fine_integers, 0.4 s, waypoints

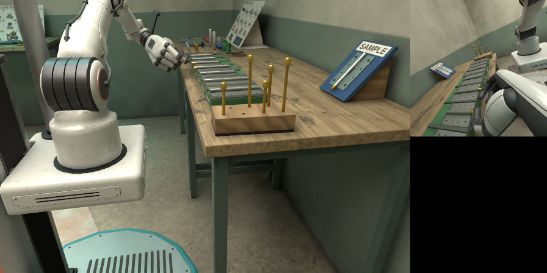R 369 551 878, 85 -7 -53, -8 -100 0, 12, tips 24 43 154, 24 91 157, 9 62 105, -14 57 94, -31 55 85. Base. Camera 245 -666 1118, 13 89 -43, 99 -16 -2
36864,55058,87802,27079,-1115,15056,1157,2435,4335,15436,2443,9086,15688,873,6159,10516,-1371,5738,9375,-3058,5532,8451,0,0,0

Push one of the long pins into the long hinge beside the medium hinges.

36510,54764,88202,27162,-1029,15128,1213,2393,4303,15516,2415,9026,15671,857,6226,10527,-1377,5736,9296,-3039,5579,8431,12,-9609,-9
